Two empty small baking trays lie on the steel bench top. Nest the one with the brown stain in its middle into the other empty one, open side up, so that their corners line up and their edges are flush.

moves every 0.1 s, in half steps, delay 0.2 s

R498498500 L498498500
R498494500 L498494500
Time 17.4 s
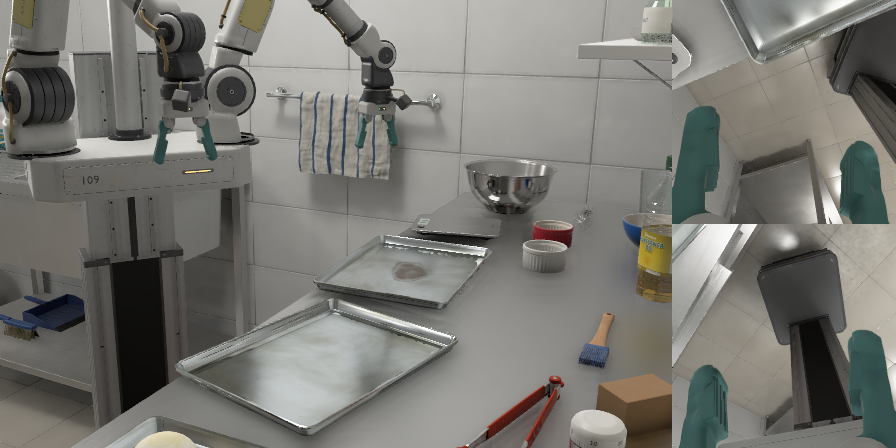C515 R438553539500600500410500457072e377464572 L523565655500600500410500457072e466466628

R498484500e500486500 L498482500e500486500
R496470499e500468500 L498468500e502468500
R496454499e500454500 L498452500e500454500
R496442499e498452502 L496442499e496450499
R498442500e498452502 L496442499e496452499
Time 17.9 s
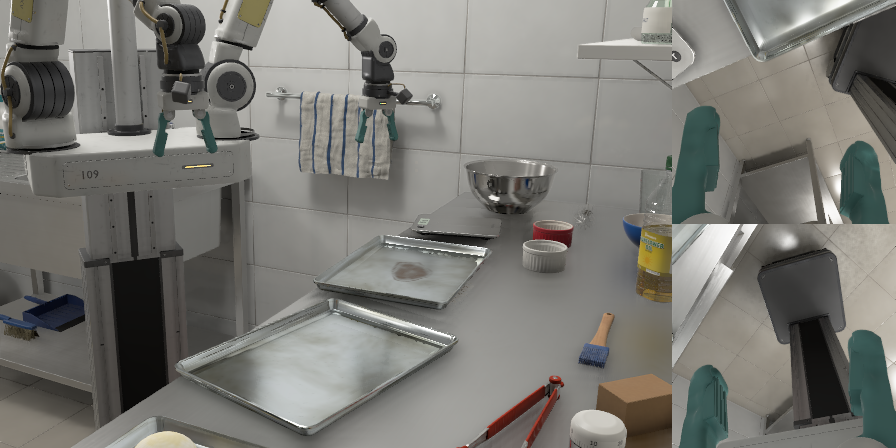C515 R438548539500600500410500457072e376459572 L523560655500600500410500457072e465461628

R498446500e498452502 L498446500e498452500
R498452500e502452500 L498452500e502454500
R498454500e500454500 L498452500e502454500
R498454500e500454500 L498452500e500454500
R498454500e500454498 L498452500e502454500
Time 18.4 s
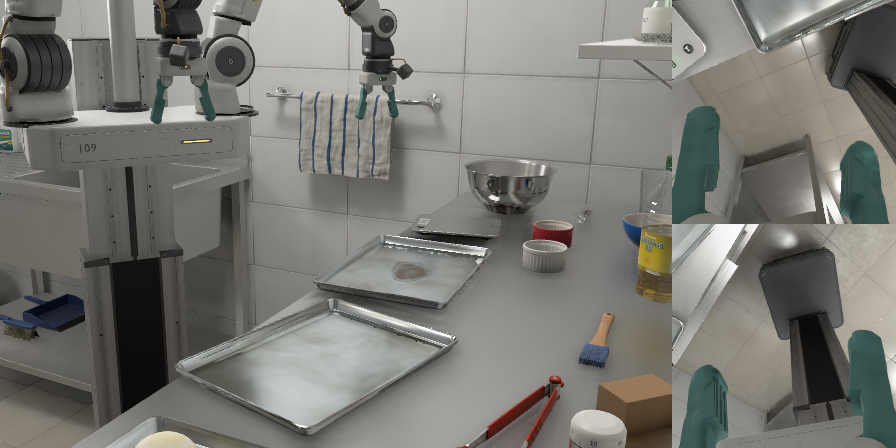C515 R438535539500600500410500457072e376447572 L523547655500600500410500457072e465449627

R496452499e500454500 L496452499e502454500
R496456499e502454498 L496456499e504454501
R498464500e505454497 L498464500e508456503
R498480500e505470497 L498480500e508472503
hold
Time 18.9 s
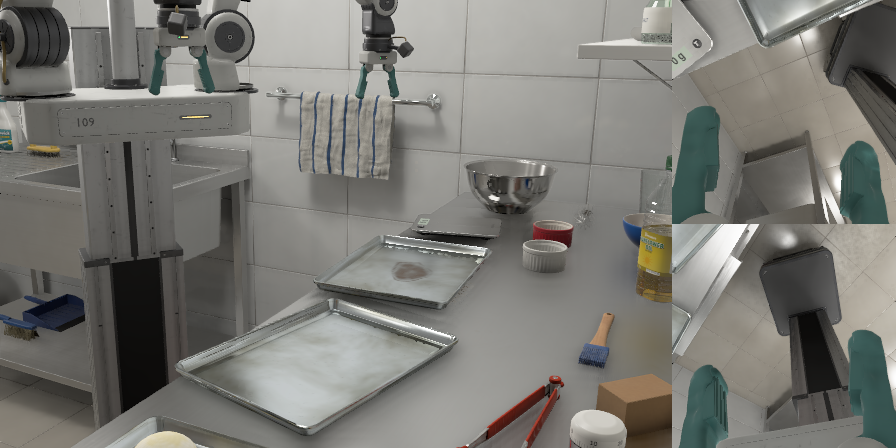C515 R438524539500600500410500457072e376436572 L523536655500600500410500457072e465438628

hold
hold
hold
hold
L492508497500504498460
